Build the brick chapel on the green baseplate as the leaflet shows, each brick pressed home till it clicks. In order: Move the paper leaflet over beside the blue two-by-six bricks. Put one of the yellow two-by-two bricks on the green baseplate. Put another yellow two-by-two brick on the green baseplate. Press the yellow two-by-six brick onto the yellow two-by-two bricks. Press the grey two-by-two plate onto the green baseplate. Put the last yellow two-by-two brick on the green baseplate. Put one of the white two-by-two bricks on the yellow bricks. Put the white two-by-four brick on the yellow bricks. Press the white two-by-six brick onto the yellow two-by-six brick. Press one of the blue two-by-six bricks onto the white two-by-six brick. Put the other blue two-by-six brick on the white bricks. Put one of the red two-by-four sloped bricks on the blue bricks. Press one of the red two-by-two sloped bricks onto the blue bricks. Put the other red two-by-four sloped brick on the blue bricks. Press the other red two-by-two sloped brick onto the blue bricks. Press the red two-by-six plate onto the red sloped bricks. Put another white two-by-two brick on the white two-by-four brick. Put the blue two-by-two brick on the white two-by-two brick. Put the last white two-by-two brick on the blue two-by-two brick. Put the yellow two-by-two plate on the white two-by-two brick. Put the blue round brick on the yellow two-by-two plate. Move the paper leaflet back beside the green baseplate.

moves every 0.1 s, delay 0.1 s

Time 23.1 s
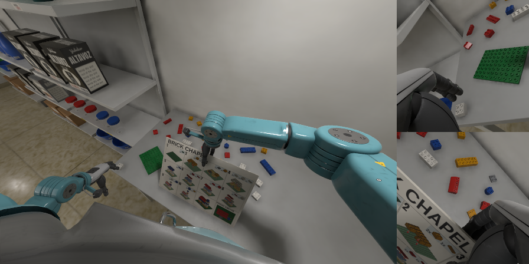C549 R507626324479587455536550579023t515526624i521564625m504565625e572558292 L400646311500600500505500400096t515512623i521394624m504394625e396587216 E514549

Rt500504500i500495500m500496500
Rt500504500i500495500m500496500
Rt500504500i500495500m500496500
Rt500504500i500495500m500496500
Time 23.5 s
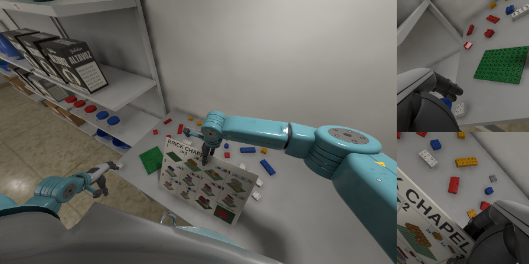C549 R507626324479587455536550579013t515531624i521559625m504560625e572558292 L400646311500600500505500400096t515512623i521394624m504394625e396587216 E514549

Rt500504500i500495500m500495500
Rt500504500i500495500m500495500
Rt500504500i500499500m500495500
Rt500504500m500496500
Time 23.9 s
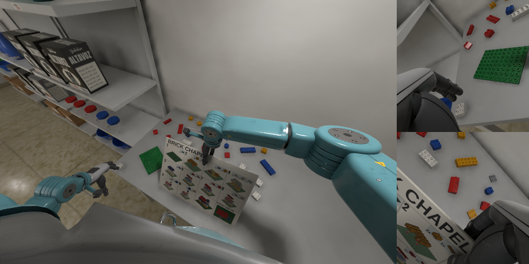C549 R507626324479587455537550579002t515536624i521553626m504554625e572558292 L400646311500600500505500400096t515512623i521394624m504394625e396587216 E514549

Rm500499500
R500498500498501501500t501512496i499489496m500496498
R500495500496501502500t503524489i498480491m500492495
R500490501494500502500t504532482i498475487m501487492
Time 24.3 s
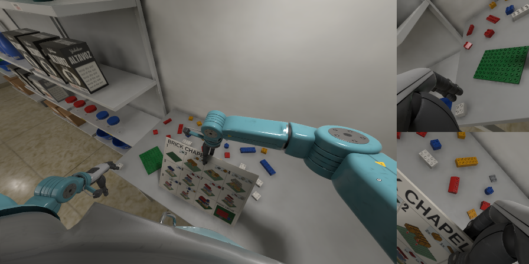C549 R507626324478586454537551578000t515539624i521553626m504553626e572558292 L400646311500600500505500400096t515512623i521394624m504394625e396587216 E514549

R501486502494500503500m501488493
R500481501495500503500t504532483i497476488
R501477500496500502500
R502475500
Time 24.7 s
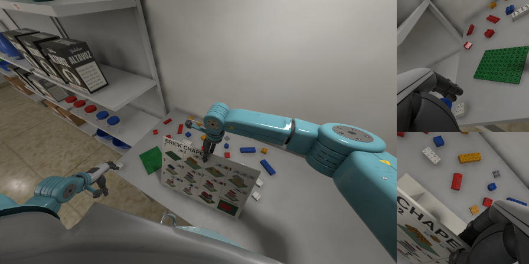C549 R507620324475581448535558574000t515539624i521551625m505552625e572557292 L400646311500600500505500400096t515512623i521394624m504394625e396587216 E514549

R506476499499501500500
R520478497499504500500
R534480494499507500500
R545486491499509500500
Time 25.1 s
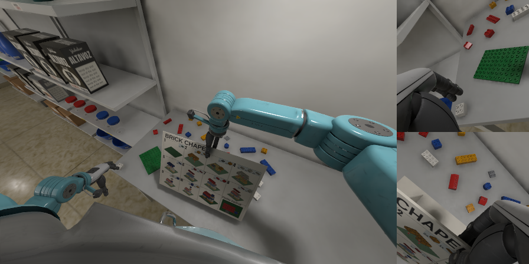C549 R510610324473580447536559572000t515539624i521550625m504551624e577552292 L401646311500600500505500400096t515512623i521394624m504394625e396587216 E514549

R549492490499510500500e544500481
R550497491499510500500
R550499491499510500500
R550499490499510500500
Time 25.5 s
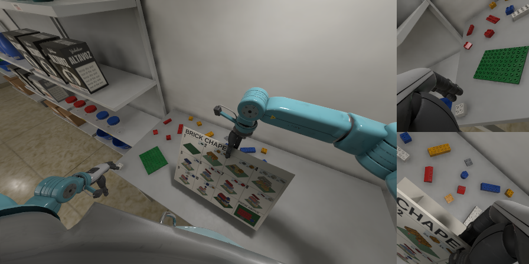C549 R530607320466580451546560566000t515539624i521550625m504551624e595551285 L400647311500600500505500400096t515512623i521394624m504394625e396587216 E514549

R550499490499510500500
R550500490500510500500
R550500490500510500500
R549499491499510500500
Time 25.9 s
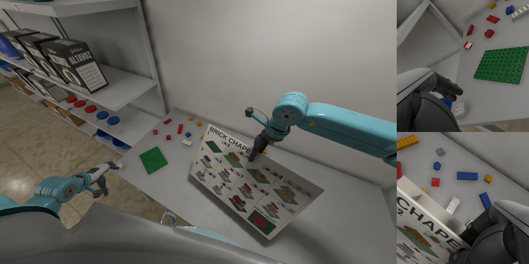C549 R551607316459580457555560558000t515539624i521550625m504551624e612550273 L400647311500600500505500400096t515512623i521394624m504394625e396588216 E514549

R549499491499509500500
R550499490499510500500
R550499490500510500500
R550499490500510500500
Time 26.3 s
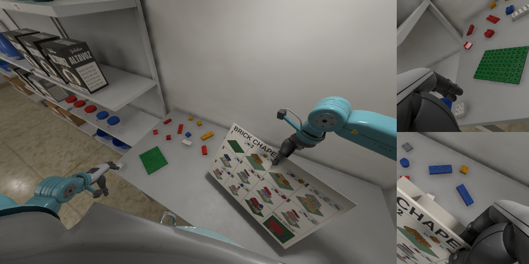C549 R572607312453580463563560549000t515539624i521550625m504552624e623549258 L400647311500600500505500400096t515512623i521394624m504394625e396588216 E514549

R550500490499510500500
R549500490499510500500
R549499491500510500500
R550499490500510499500
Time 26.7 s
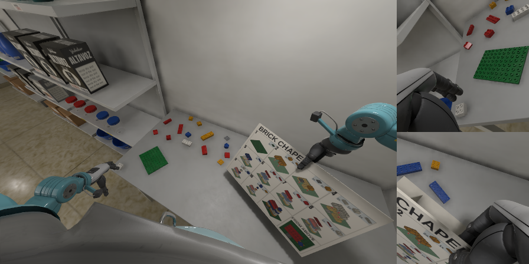C549 R593607309448580471570560539000t515539624i521550625m504551624e629547245 L400647311500600500505500400096t515512623i521394624m504394625e396588216 E514549

R550499490500510499500
R549499490500510500500t505534482i498478488m500489495
R549499490500510500500
R550499490500510500500
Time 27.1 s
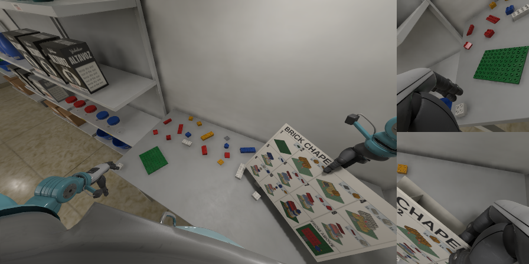C549 R614607305444580479575560528000t515539624i521550625m504551624e632545235 L400647311500600500505500400096t515512623i521394624m504394625e396588216 E514549

R549499490500510500500
R549500490500510500500
R549500490499510500500
R549500490499511500500
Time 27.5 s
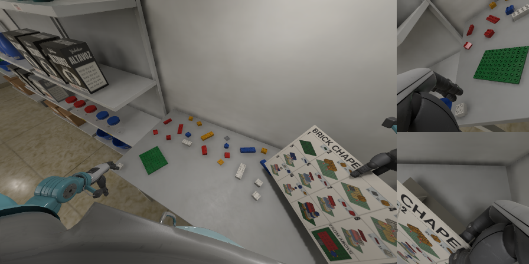C549 R635607301441580488578560517000t515538624i521550625m502550625e633544230 L400647311500600500505500400096t515512623i521394624m504394625e396588216 E514549

R548502490500510500500
R543504491500509499500e499499507
R535506493500507499500e499499511
R524508496500505499500
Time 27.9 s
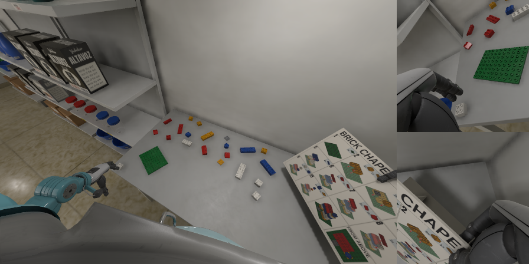C549 R655608297440580496580560505000t515538624i521550625m502550625e632544232 L400646311500600500505500400096t515512623i521394624m504394625e396588216 E514549

R514509497500503500500
hold
R501501500
hold
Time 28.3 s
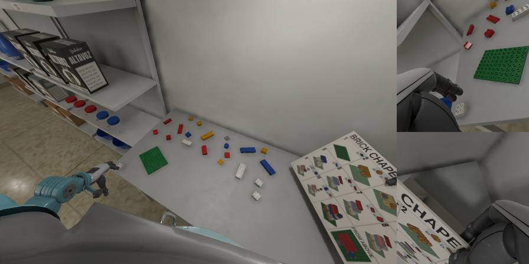C549 R662611296440580499580560501000t515538624i521550625m502550625e632545235 L400646311500600500505500400096t515512623i521394624m504394625e396587216 E514549

hold
hold
E498500
E481500
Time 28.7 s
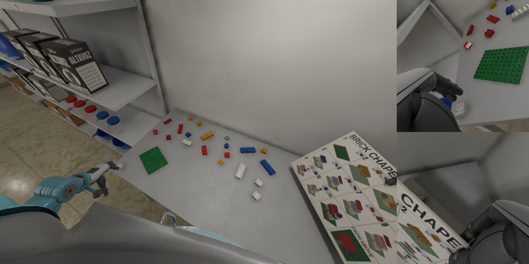C549 R662611296440580499580560501000t515538624i521550625m502550625e632545235 L400646311500600500505500400096t515512623i521394624m504394625e396587216 E514549

E452500
E421500
Rt504534482m503490494 E402500
E402500
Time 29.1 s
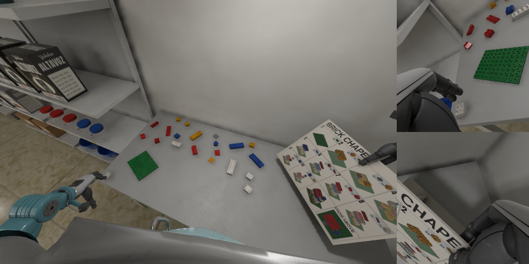C549 R650611322441580489579560514000t515538624i521550625m502550625e630545257 L389646294500600500521500402096t515512623i521394624m504394625e400587199 E505549

E422500
hold
hold
hold
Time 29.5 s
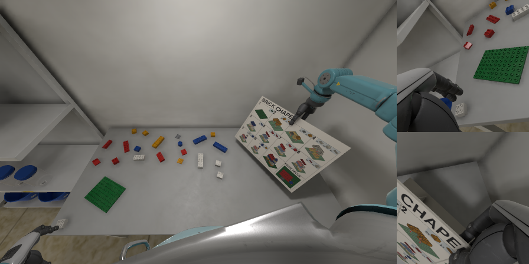C549 R608611371449580469568560542000t515538624i521550625m502550625e613545303 L375646250500600500555500417096t515512623i521394624m504394625e420587166 E484549

hold
hold
hold
hold
R500508500
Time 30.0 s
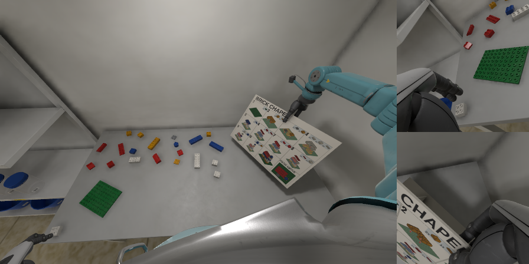C549 R606611372450580468568560543000t515538624i521550625m502550625e612545304 L375646248500600500556500417096t515512623i521394624m504394625e421587164 E483549

R500517500500500501500
R500524500t503534481m503489493
R500525500
R500522500
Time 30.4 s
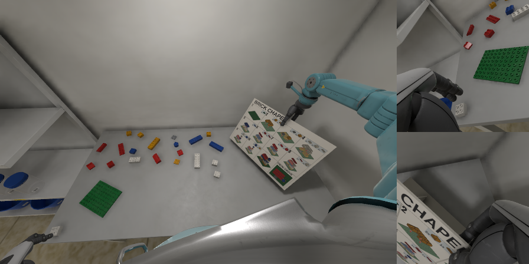C549 R606619372449580468567560543000t515538624i521550625m503550624e610548305 L375646248500600500556500417096t515512623i521394624m504394625e421587164 E483549

R500517500t503534482m502490494
R500512500
R500507500m500490495
Rm498492496
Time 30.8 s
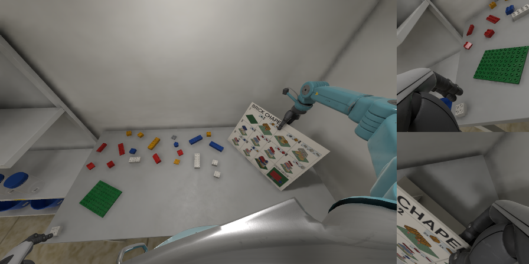C549 R606626372449580468568560543000t515538624i521550625m507551624e608551307 L375646248500600500556500417096t515512623i521394624m504394625e421587164 E483549

R500500500
Rm499490495
hold
hold
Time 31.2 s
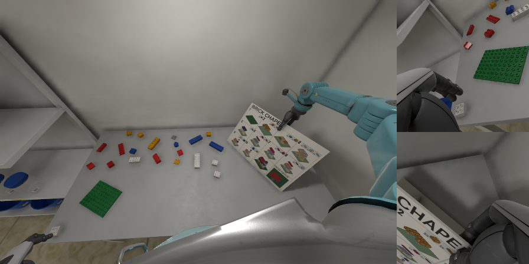C549 R606626372449580468568560543000t514539624i521550625m504551625e608551307 L375646248500600500556500417096t515512623i521394624m504394625e421587164 E483549

Rt505534482m502489494
Li501500500m501500500
Li502500500
Lm502500500
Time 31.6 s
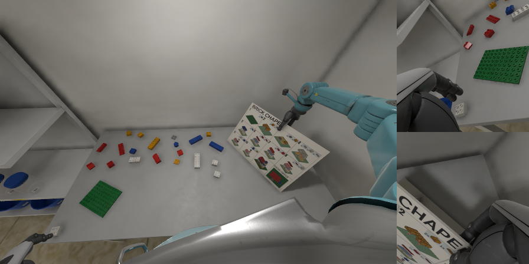C549 R606626372449580468567560543000t514538624i521550625m502551625e608551307 L375646248500600500556500417096t515512623i522395624m505394625e421587164 E483549

Li502500500
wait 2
Rm503488493
R500500499t503527488i499483492m503490495 L500500501t500498501i500506501m500503500
Rt500509497i500494498m500497499 L502500507500502500500t500492501i500511501m500508500
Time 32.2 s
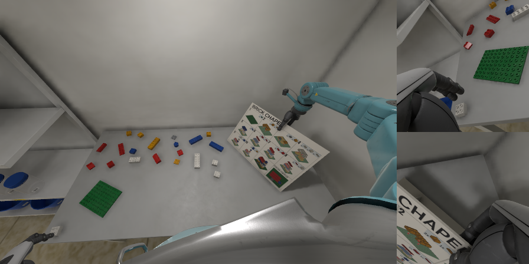C549 R606626372449580468567560543000t515538624i521550625m506551625e608551307 L375646248500600500556500417096t515512623i524395624m506394625e421587165 E483549

Rt499500500i500501500m495500500 L505500515500505500500t500488501i500514501m500512500
R499500500t500499500i501501500m498501500 L508500525500509500500t500487501i500512500m500512500
R500499500t500499500i500502500m499502500 L511500533500512500500i500511500m500512500
R502495501t500498499i500502499m499503499 L513499541501515500500i500511500m500512500
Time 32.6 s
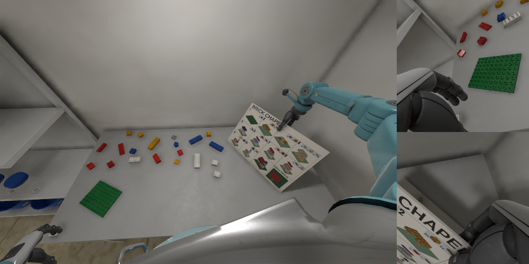C549 R606626372449580468567560543001t514536624i521552626m502552625e608551307 L377647256500600500548500412074t515499627i524411626m506407625e417589168 E483549

R505489503t500495499i500507499m499507499 L515499545501516500500t500497498i500504500m500512500
R509481506t501490500i500515499m499512500 L514499542500515500500t500493499i500504500m500505500
R512475508t501486501i500520499m500516501 L512500536500513500500t500490500i500503500m500504500
R513473508t501483501i500520500m501516501 L509500526500509500500t500497500i500504499m500503499
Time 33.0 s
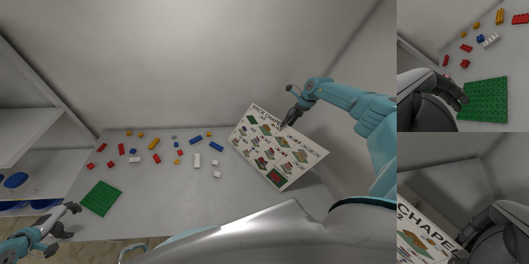C549 R609619374449580468567560543023t515527624i521566624m501565625e607549308 L384646275500600500526500403056t515491624i524420626m506419625e404593182 E483549

R512474507t500486500i500514501m502515500 L506500517501506500500t500486499i499509499m500510498
R507479504500500499500t500492500i500507501m503509500 L503499509t500497500i500499500m500501500
R501483501500499499500 Lt500491499i500502500m500503500
R494479497501496499500 L500500500500500499500t500503500i500496500m500496501
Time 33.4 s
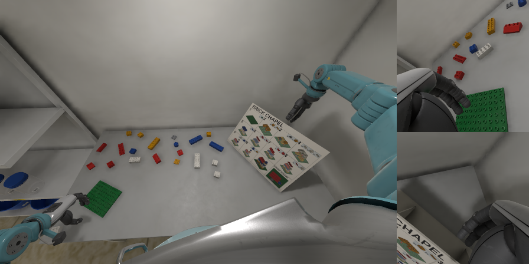C549 R613610376450580468568560543050t515514624i521580625m503579625e606547310 L385646280500600500520500402044t515483624i524424625m506424625e402594186 E483549

R488474495502493498500 Li500498500
R481477491503489496500
R475483489503485495500
R472490488504484495500
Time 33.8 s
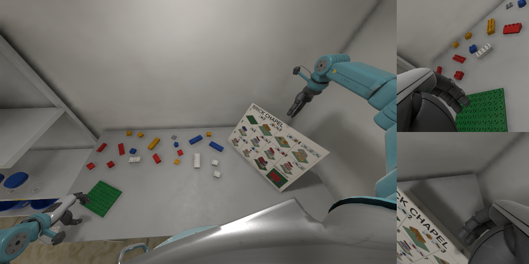C549 R607601374458584465564555554050t515514624i521580625m504579625e612542305 L385646280500600500520500402048t515485624i524421625m506421625e402594186 E483549

R471496488504484496500
R471499488504483497500
R471500488505483497500
R472499488505483497500
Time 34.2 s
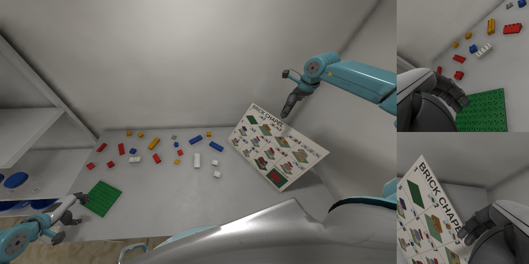C549 R595599368473588462552547571050t515514624i521580625m504579625e616541299 L385646280500600500520500402049t515485624i524421625m506421625e402594186 E483549

R472499487505484497500
R472500487506484497500
R472500487506484498500
R472500487506483499500
